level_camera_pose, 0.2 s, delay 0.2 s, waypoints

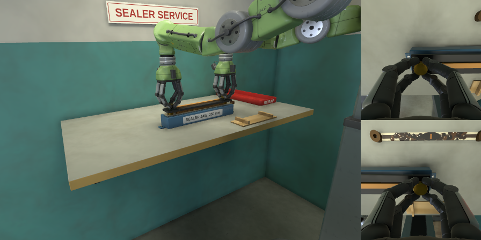R 194 198 937, 0 100 0, 85 0 53, 5, tips 19 -11 146, 18 10 146, -18 9 147, -18 -9 147. L -47 198 795, 0 100 -1, 88 0 47, 5, tips 19 10 146, 18 -11 146, -18 -10 146, -18 10 146. Base. Camera 288, -1 32 95, 100 4 0
R549549484500600500585500553005t500500500i500500500m500500500r500500500 L488549449500600499588500547005t500500500i500500500m500500500r500500500 B500500500

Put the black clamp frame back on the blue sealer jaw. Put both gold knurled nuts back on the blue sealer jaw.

R548548484500600501584500553008t500498500i500502500m500502500r500499500 L488548449500600500588500548019t499506501i500493500m500493500r500509500
